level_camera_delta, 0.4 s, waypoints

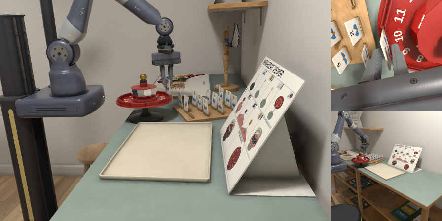R -6 250 1301, 0 100 -1, -93 0 -37, 20. Base. Camera 398, -1 28 96, 100 5 0

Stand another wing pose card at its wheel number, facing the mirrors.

R522456511497501498500 B500500500
